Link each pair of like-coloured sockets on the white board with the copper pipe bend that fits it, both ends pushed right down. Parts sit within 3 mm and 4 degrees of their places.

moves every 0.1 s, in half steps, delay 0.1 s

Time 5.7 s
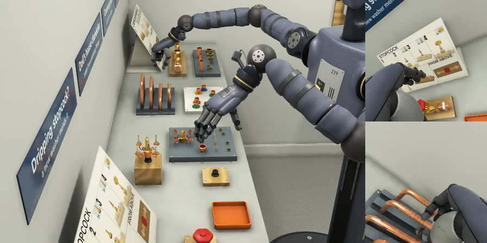C529 R474692715494600499400494497005t515532624i516560625m506544574r490540566l479539559e580636722 L524653509500600500594500535096t515512623i521394624m504394625r487393622l472396602e604639472

R501560497
R501534497
R502514499
hold
hold
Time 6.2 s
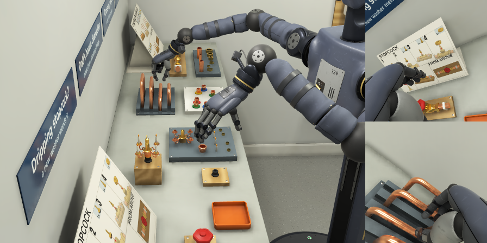C529 R474704715494600499400494497007t515531625i516562626m506544574r490540566l479539559e578640721 L524653509500600500594500535096t515512623i521394624m504394625r487393622l472396602e604639472

hold
hold
hold
R499498498
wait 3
R499518503
R497538503503500501500
R499554503
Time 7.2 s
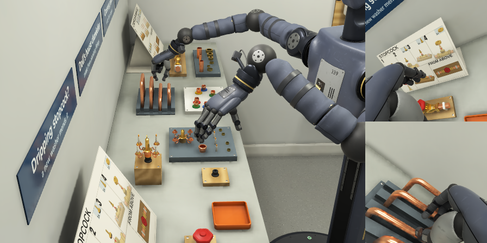C529 R473705715494600500400494497007t515531625i516562626m506544574r490540566l479539559e578641721 L524653509500600500594500535096t515512623i521394624m504394625r487393622l472396602e604639472

R498558501
R500550500
R502536499
R502518499
hold
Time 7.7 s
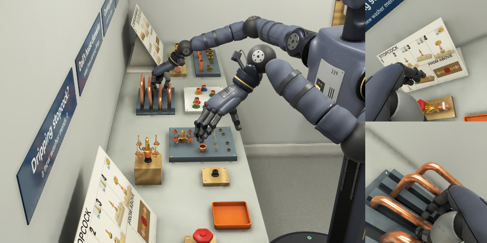C529 R473718715494600501400494497007t515531625i516562626m506544574r490540566l479539559e576648720 L524653509500600500594500535096t515512623i521394624m504394625r487393622l472396602e604639472

hold
Rt500506500i500495500
Rt500507500i500494500
Rt500507500i501494500
Rt500505498i501494498
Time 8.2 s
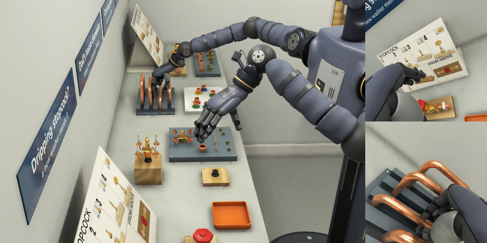C529 R473719715494600501400494497003t515534625i515560626m506544574r490540566l479539559e576648720 L524653509500600500594500535096t515512623i521394624m504394625r487393622l472396602e604639472

Rt501510496i502489496m500500497r500501498l500500498
Rt501514494i502486494r500500497
Rm500500497r500500497l501500497
Rm500500497r500500497
R500498500m500500497r500500497l501501498
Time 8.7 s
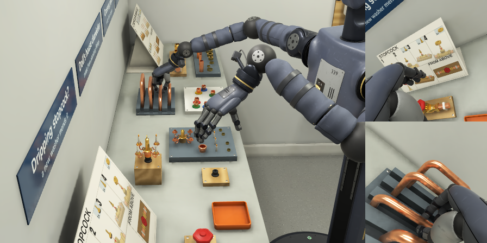C529 R473719715494600501400494497002t515535624i516559625m506544571r490540563l479539557e576648720 L524653509500600500594500535096t515512623i521394624m504394625r487393622l472396602e604639472

Rm500500497r500500497l500500498
hold
R500496500m500500497r500500497l500500498
R500478500
R502458499t502513496m500500497r499501498l500501498
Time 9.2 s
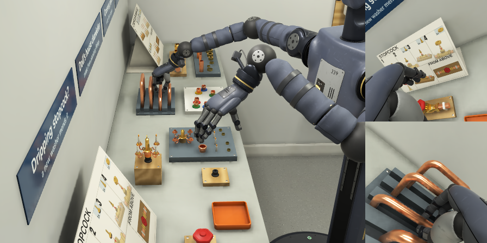C529 R473719715494600501400494497002t515535624i516559625m506544567r491540559l479540554e576648720 L524653509500600500594500535096t515512623i521394624m504394625r487393622l472396602e604639472

R508434499
R520424501m500501498r500501499l500501499
R555446501
R591482499i502488496m500501499r500501499l500501499
R609496503
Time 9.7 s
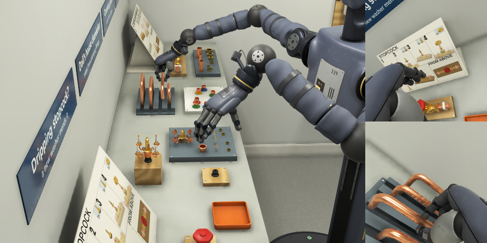C529 R479704716493600501400493497002t515535624i516559625m506545564r490541557l478541552e581632722 L523653509500600500594500535096t515512623i521394624m504394625r487393622l472396602e604639472

R612500504
R609500503r500502499
R607502502
R604504500498500496500
R594508498
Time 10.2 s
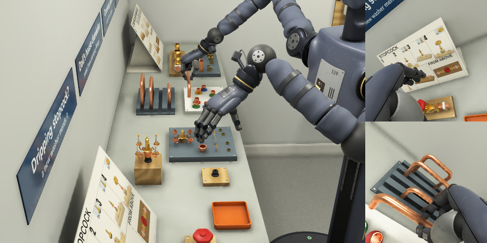C529 R508704717493600501400493497002t515535624i516559625m507546563r490543556l478542551e596606719 L524653509500600500594500535096t515512623i521394624m504394625r487393622l472396602e604639472

R568514498
R539520499
R515516500
hold
hold
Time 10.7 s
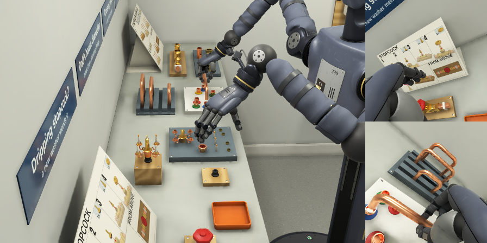C529 R524707717494600500400494497002t515535624i516559625m507546563r490543556l478542551e602600717 L524653509500600500594500535096t515512623i521394624m504394625r487393622l472396602e604639472

R502498499
hold
hold
hold
R497506499503500501500e479490491
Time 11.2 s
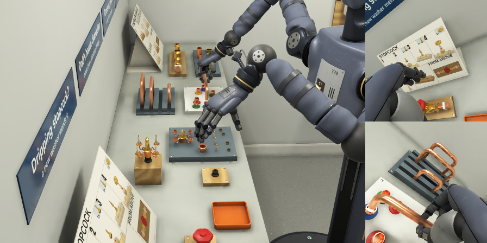C529 R525707717495600500400495497002t515535624i516559625m507546563r490543556l478542551e602600717 L524653509500600500594500535096t515512623i521394624m504394625r487393622l472396602e604639472

R499514498e454482482
R499520498
R499524498
R500528500
R502528499
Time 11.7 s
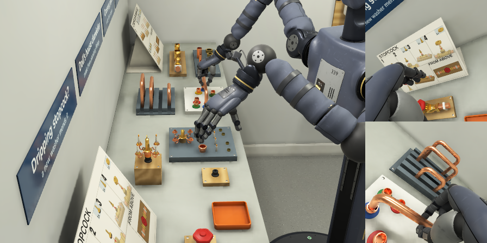C529 R524712717494600502400494497002t515535624i516559625m507546563r490543556l478542551e594599715 L524653509500600500594500535096t515512623i521394624m504394625r487393622l472396602e604639472

R502516499
R500504500
hold
hold
R500500500t501512496i502489496
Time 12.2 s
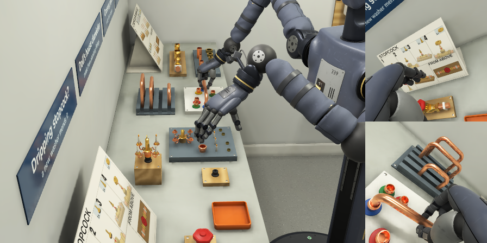C529 R524715717494600502400494497002t515535624i516559625m507546563r490543556l478542551e591601715 L524653509500600500594500535096t515512623i521394624m504394625r487393622l472396602e604639472

Rt501505499i501495499
R500498500t500499500i500501500
R500494500t500498500i500502500
R500474500t500497500i499503500
R496452500
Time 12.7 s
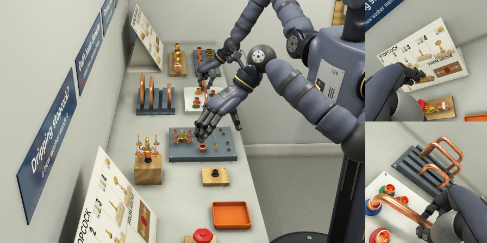C529 R524715717494600501400494497005t515533624i516561626m507546563r490543556l478542551e591600715 L524653509500600500594500535096t515512623i521394624m504394625r487393622l472396602e604639472

R476442499t500498500m500500501r500499501l500500501
R449444497i500501500m500499505r500498504l500498504
R424462499m500498507l500499503
R408486501m500500505r500499506l501498505
R401500502498498501500m500501504r500499505l500500503
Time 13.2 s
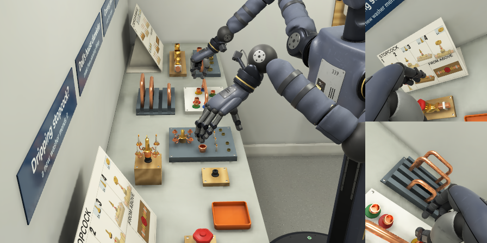C529 R514702716494600502400494497008t515530624i515563626m507544568r490541559l478540554e599602717 L524652509500600500594500535096t515512623i521394624m504394625r487393622l472396602e604639472

R403504501m500500502r500500504l500500503
R411502500499500503500m500500502
R422502500m500500502r500500502l501500502
R439502499
R459502500
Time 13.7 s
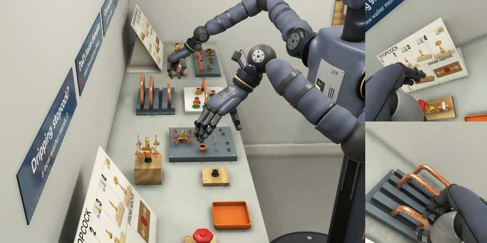C529 R489702716494600500400494497008t515530624i515563626m507544572r490541565l478540558e587620722 L524653509500600500594500535096t515512623i521394624m504394625r487393622l472396602e604639472

R481500501m499499501l500499501
hold
R502498499
hold
hold
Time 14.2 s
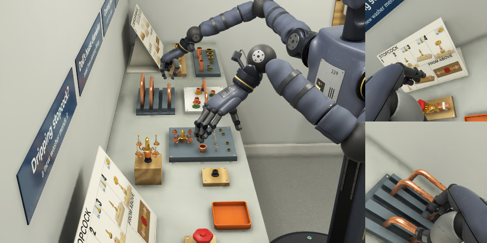C529 R483702716494600500400494497008t515530624i515563626m506544574r490541566l479539560e584626722 L524653509500600500594500535096t515512623i521394624m504394625r487393622l472396602e604639472

R499514498499500503500
R499528498
R499536498
R500538500
R500536500
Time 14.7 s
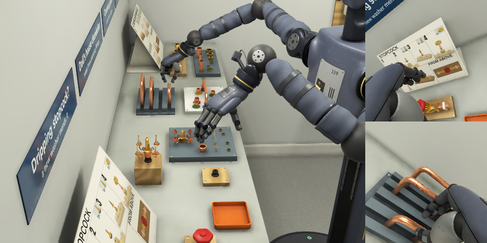C529 R483707716492600500400492497008t515530624i515563626m506544574r490541566l479539560e583628722 L524653509500600500594500535096t515512623i521394624m504394625r487393622l472396602e604639472

R500528500
R500514500
hold
hold
Rt500504500i500495500
Rt500505500i501494500
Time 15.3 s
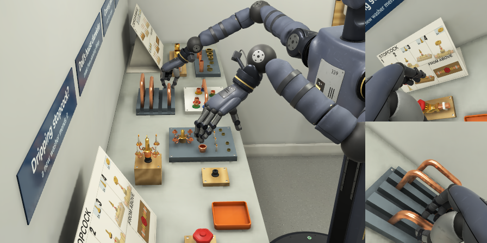C529 R483713716492600500400492497008t515530624i515563626m506544574r490541566l479539560e582631722 L524653509500600500594500535096t515512623i521394624m504394625r487393622l472396602e604639472

Rt500505500i501494500
Rt500502499i500497499
Rt501507498i501492497m500500499r500500499l500500499
Rt501512496i502488495m501500497r500500497l501500497
Rt501514496i502487496
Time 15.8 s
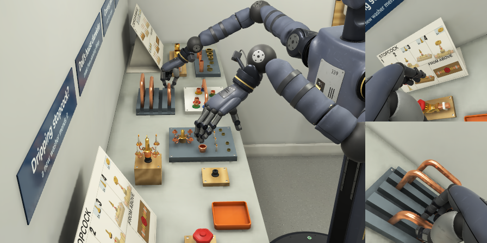C529 R483713716492600500400492497003t515533625i516559626m506544574r490541565l478539560e582631722 L524653509500600500594500535096t515512623i521394624m504394625r487393622l472396602e604639472

Ri502488496m500500497r500500497l501501497
Rm500500497r499500497
Rm500500497l500500498
Rm500500497r500500497l500500498
R502496499
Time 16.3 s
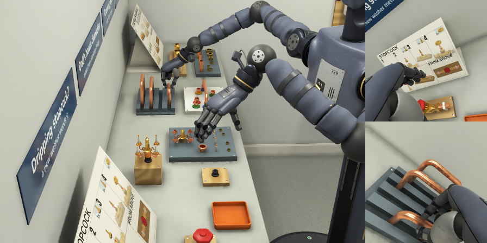C529 R483713716492600500400492497002t515534624i516558626m506544569r490541561l479540556e582631722 L524653509500600500594500535096t515512623i521394624m504394625r487393622l472396602e604639472

R502478499m500500497r500501497l500501498
R502456499
R504428498500490500500m500500497l500501498
R512410497500480500500
R527420493500472500500t502513496m500501498r500501499l500501499
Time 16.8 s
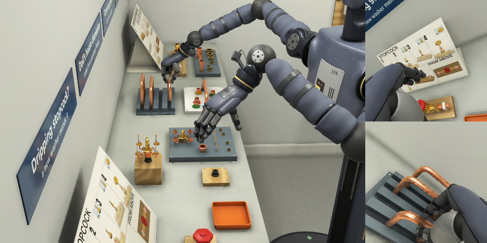C529 R483705715492600500400492494002t515534624i516558626m507544565r490541557l478541552e584627722 L524653509500600500594500535096t515512623i521394624m504394625r487393622l472396602e604639472

R541446490500466500500
R536470492500462500500
R526486494499462498500r500501499
R524494495499462498500
R527496493502462499500
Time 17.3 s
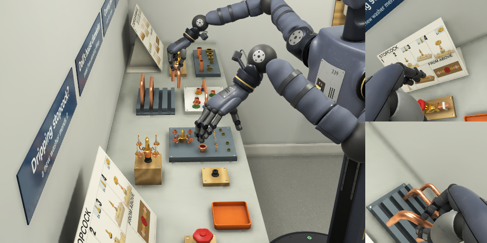C529 R492691713493600497407492464003t515534624i516558626m507545563r490542556l478542551e593624724 L524653509500600500594500535096t515512623i521394624m504394625r487393622l472396602e604639472

R535496490502462499500
R540498492500462500500
R542498491500462500500
R542500491500462500500
R543500489499462498500
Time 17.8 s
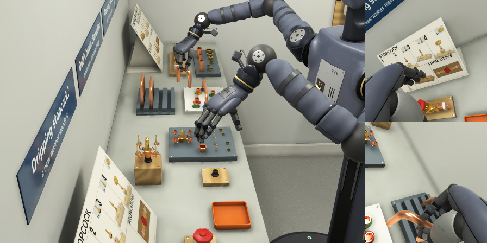C529 R501690711494600496426493433003t515534624i516558626m507545563r490543556l478542551e596626725 L524653509500600500594500535096t515512623i521394624m504394625r487393622l472396602e604639472

R543500489501462497500
R543500489502462499500
R543500489500462500500
R541500490499462498500
R537500491499462498500
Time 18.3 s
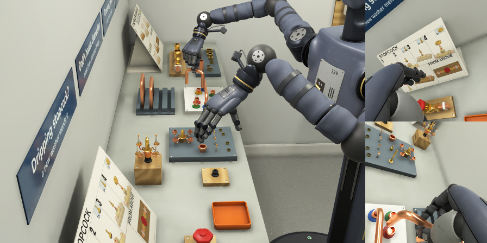C529 R513691708496600495455493411003t515534624i516558626m507545563r490543556l478542551e599626726 L524653509500600500594500535096t515512623i521394624m504394625r487393622l472396602e604639472

R531502492500462500500
R526508494502462499500
R527528493501464497500
R529546490499468498500
R517548495500476500500
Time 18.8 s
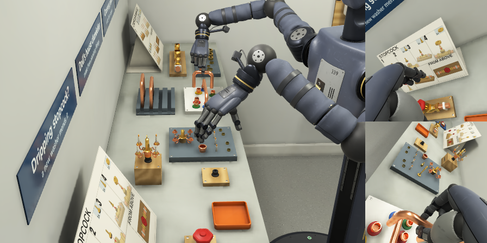C529 R522693706499600494489494401003t515534624i516558626m507545563r490543556l478542551e597628726 L524653509500600500594500535096t515512623i521394624m504394625r487393622l472396602e604639472

R506540500500482500500
R502522499
R500506500
hold
hold
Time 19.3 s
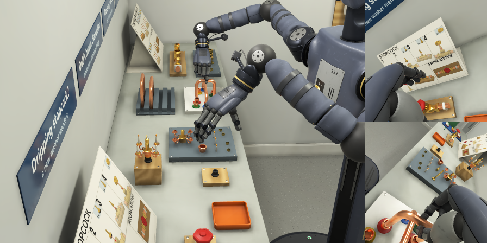C529 R524702706499600494503494400003t515534624i516558626m507545563r490543556l478542551e594631726 L524653509500600500594500535096t515512623i521394624m504394625r487393622l472396602e604639472

R502500499
R502502499500502500500
R502506499
R502508499500502500500
R500514500
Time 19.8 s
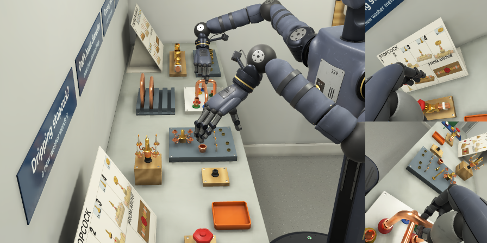C529 R525703706500600494502494400003t515534624i516558626m507545563r490543556l478542551e594631726 L524653509500600500594500535096t515512623i521394624m504394625r487393622l472396602e604639472

R500520500
R500524500
R500526500
R500516500
Rt503513496
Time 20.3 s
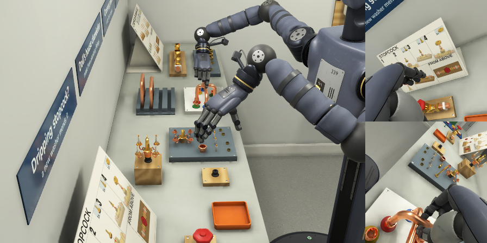C529 R525708706500600494501494400003t515534624i516558626m507545563r490543556l478542551e592632725 L524653509500600500594500535096t515512623i521394624m504394625r487393622l472396602e604639472

R502500499
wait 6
Rt501507498i501494498
Rt501500500i500499500
R501498502t500498500i500501500
R500492500t500497500i500502500
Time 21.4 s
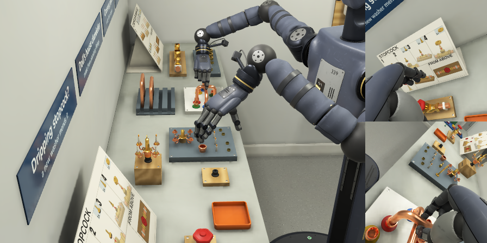C529 R525709705499600494501494400004t516533625i516559626m507545563r490543556l478542551e592632725 L524653509500600500594500535096t515512623i521394624m504394625r487393622l472396602e604639472

R500470500t500497500i499503500
R494448500498504501500
R466442506498512501500t500500499i500502500m500500502r500498503l500500502
R441450509500520500500t500501500m500499507r500498506l501498505
R447472509500528500500i500501499m500499505r500498506l500499503
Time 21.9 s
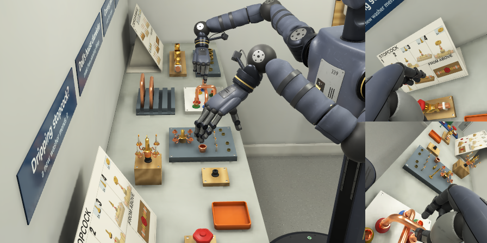C529 R523701706499600493499493400009t515529625i515562626m507545563r490543556l478542551e593631725 L524653509500600500594500535096t515512623i521394624m504394625r487393622l472396602e604639472

R466490506498534501500m500498505r500500502l501498505
R474496504499536503500i499500500m500499504r500500502
R472498505499536503500r500500502
R462500507498536501500m500500502r500499503l500500502
R451502507498538501500m500500502r500500502
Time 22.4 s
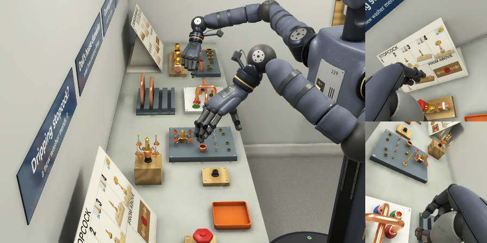C529 R511696708496600493467492406008t516530625i515564626m507543572r490540563l479539558e592632725 L524652509500600500594500535096t515512623i521394624m504394625r487393622l472396602e604639472

R448502506501538502500r500500502
R449500508501536502500m499501502
R452500509499536503500
R451500507499538503500
R451502507498538501500
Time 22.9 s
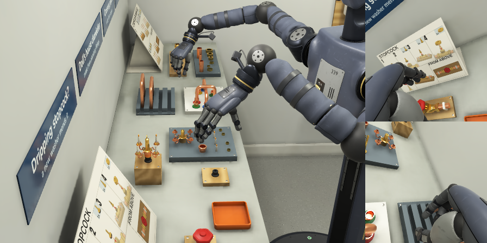C529 R497696710493600494437491423008t516530625i515563626m506543574r490540566l479539560e589633725 L524653509500600500594500535096t515512623i521394624m504394625r487393622l472396602e604639472

R449502508499536503500
R449502508501536502500
R449500508501538502500
R451500507499538503500
R451500507498538501500
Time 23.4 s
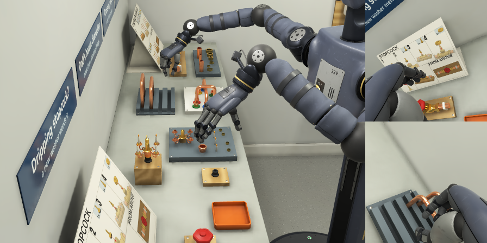C529 R483697712490599496414490450008t516530625i515563626m506543574r490540566l479539560e584636723 L524653509500600500594500535096t515512623i521394624m504394625r487393622l472396602e604639472

R449500508498536501500
R449500508499536503500
R451500507501536502500
R456500508500534500500
R467500505500526500500
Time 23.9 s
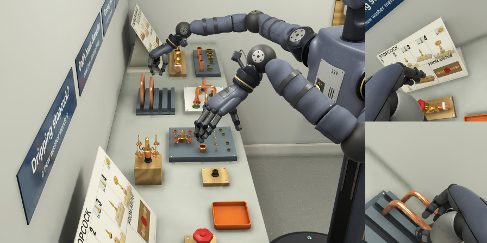C529 R469697714488599498402488483008t516530625i515563626m506543574r490540566l479539560e576642720 L524653509500600500594500535096t515512623i521394624m504394625r487393622l472396602e604639472

R478500505501518502500
hold
R498498501
R500500500500500500500
hold
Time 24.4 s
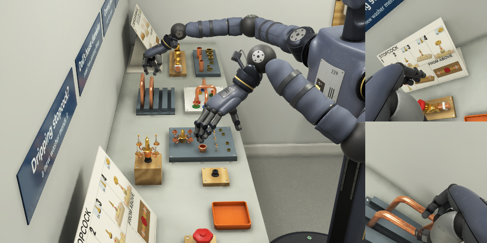C529 R463697715488599499401488497008t516530625i515563626m506543574r490540566l479539560e573645718 L524653509500600500594500535096t515512623i521394624m504394625r487393622l472396602e604639472

R499502498
R501514497500502500500
R502528499
R500536500
R500540500
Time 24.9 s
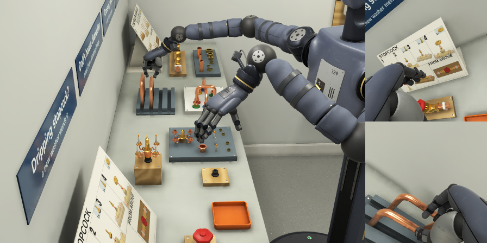C529 R463701715488599499401488498008t516530625i515563626m506543574r490540566l479539560e572646718 L524653509500600500594500535096t515512623i521394624m504394625r487393622l472396602e604639472

R500536500
R500528500
R502514499
hold
hold
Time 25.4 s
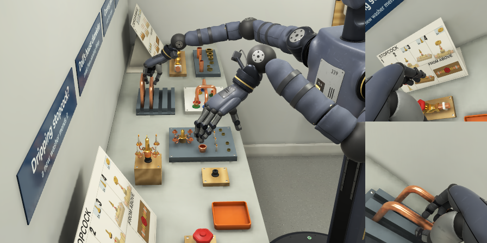C529 R463708715488599499401488498008t516530625i515563626m506543574r490540566l479539560e571648717 L524653509500600500594500535096t515512623i521394624m504394625r487393622l472396602e604639472

R500500500t500505500i501495500
Ri501494500
Rt500506500i501494500
Rt499503499i500496499
Rt500508497i501492497m500500498r500500499l500500498
Rt501513495i502487495m500500497r500500497l501500497
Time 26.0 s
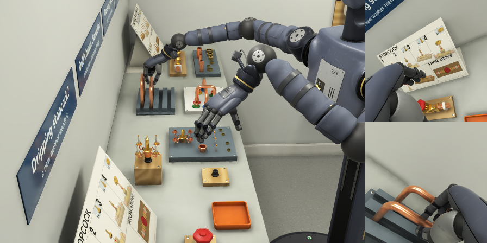C529 R463708715488599499401488498003t515533625i516560626m506544574r490540566l479539560e571648717 L524653509500600500594500535096t515512623i521394624m504394625r487393622l472396602e604639472

Rt501514495
Rm500500497r500500497l501501497
Rm500500497r500500497
Rm500500497l500500498
Rm500500497r500500497l500500498
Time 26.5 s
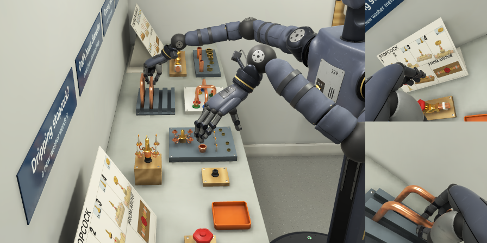C529 R463708715488599499401488498002t515534624i516559626m506544569r491540561l479540555e571648717 L524653509500600500594500535096t515512623i521394624m504394625r487393622l472396602e604639472

hold
Rm500500497r500501497l500501498
hold
R500496500m500500497r499501498l500501498
hold
Rm500501497r499501499l500501499
hold
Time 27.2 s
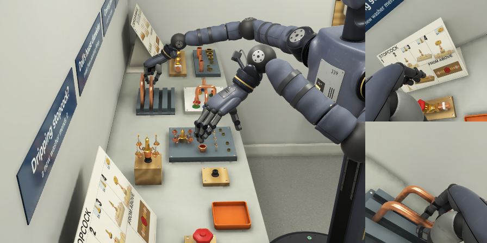C529 R463708715488599499401488498002t515534624i516559626m506544565r490541557l479541551e571648717 L524653509500600500594500535096t515512623i521394624m504394625r487393622l472396602e604639472

hold
R502480499t502512496r500502499
R502458499
R508432499500504500500
R518414497500506500500
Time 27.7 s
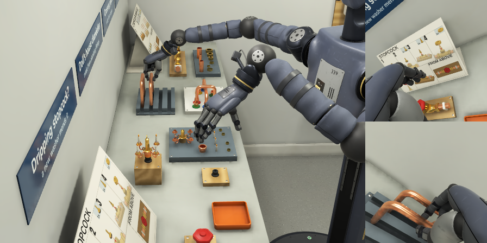C529 R463702715488599499401488498003t516534624i516559626m506545563r490543556l478542551e572647718 L524653509500600500594500535096t515512623i521394624m504394625r487393622l472396602e604639472

R535408496500510500500
R552414494500514500500
R566436492499520498500
R577458492499526498500
R589480489499530498500
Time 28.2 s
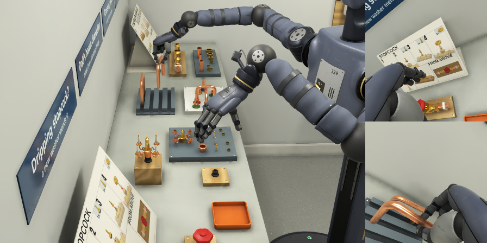C529 R476681714488599501402488512003t516534624i516559626m506545563r490543556l478542551e584636723 L524653509500600500594500535096t515512623i521394624m504394625r487393622l472396602e604639472

R599492487500530500500e582442510
R603498488499528498500e580448504
R604500490499528498500e577454498
R604500490499528498500
R603502488499528498500
